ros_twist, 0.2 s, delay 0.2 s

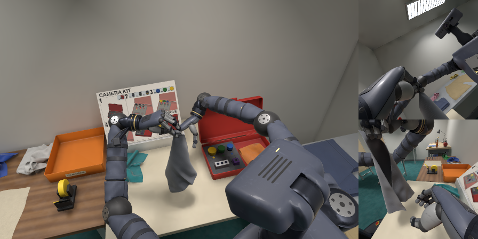R 577 -17 224, -64 19 -75, 26 96 1, 37, tips 15 21 124, 21 73 125, 4 73 125, -13 74 122, -28 76 110. L 491 60 407, -44 -69 -58, 31 49 -82, 0, tips 15 -59 119, 22 -45 124, 6 -52 127, -13 -47 122, -28 -49 109. Base. Camera -77 249 977, 72 -26 -64, -39 -92 -7

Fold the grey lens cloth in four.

right_twist: {linear: {x: -0.007, y: 0.033, z: -0.001}, angular: {x: -0.02, y: -0.02, z: 0.22}}
right_gripper: {position: 0.036}
right_thumb: {thumb_x: 0.000, thumb_y: 0.000, thumb_z: 0.000}
right_index: {index_x: 0.000, index_y: 0.000, index_z: 0.000}
right_middle: {middle_x: 0.000, middle_y: 0.000, middle_z: 0.000}
right_ring: {ring_x: 0.000, ring_y: 0.000, ring_z: 0.000}
right_little: {little_x: 0.000, little_y: 0.000, little_z: 0.000}
left_twist: {linear: {x: -0.009, y: -0.001, z: 0.000}, angular: {x: 0.00, y: 0.00, z: 0.00}}
left_gripper: {position: 0.000}
left_thumb: {thumb_x: 0.000, thumb_y: 0.000, thumb_z: 0.000}
left_index: {index_x: 0.000, index_y: 0.000, index_z: 0.000}
left_middle: {middle_x: 0.000, middle_y: 0.000, middle_z: 0.000}
left_ring: {ring_x: 0.000, ring_y: 0.000, ring_z: 0.000}
left_little: {little_x: 0.000, little_y: 0.000, little_z: 0.000}
cmd_vel: {linear: {x: 0.000, y: 0.000}, angular: {z: 0.00}}
